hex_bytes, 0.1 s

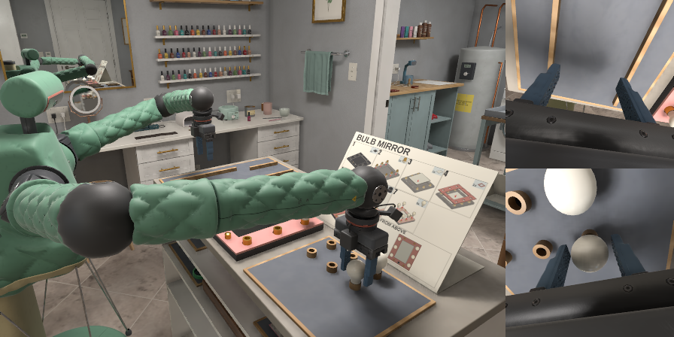R 225 504 679, 0 100 0, 53 0 -85, 57. L -187 420 1298, 0 100 0, 53 0 -85, 78. Base. Camera 552, -1 35 94, 100 2 0

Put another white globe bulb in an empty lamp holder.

800800800800800800A728008008008008008004B5800800800
